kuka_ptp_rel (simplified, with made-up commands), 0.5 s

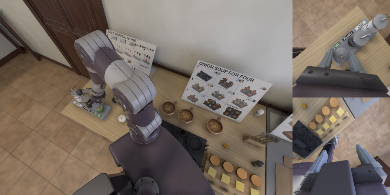R joints 38 -12 15 131 -1 45 -38, 239 -331 1174, 0 -1 -100, 0 -100 1, 94. L joints 99 11 53 97 -76 21 -49, -78 533 999, -39 16 -91, 38 93 0, 49. Torso joints 829. Base. Head 55 60. Camera -23 57 1688, 29 41 -87, 82 -57 0

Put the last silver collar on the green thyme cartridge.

R: PTP_REL {A1 -0.14, A2 -0.11, A3 -0.03, A4 0.07, A5 -0.03, A6 0.05, A7 0.16}
L: PTP_REL {A1 -0.04, A2 0.51, A3 1.13, A4 -1.21, A5 -1.02, A6 -0.07, A7 1.13}
L: GRIP(36.0)
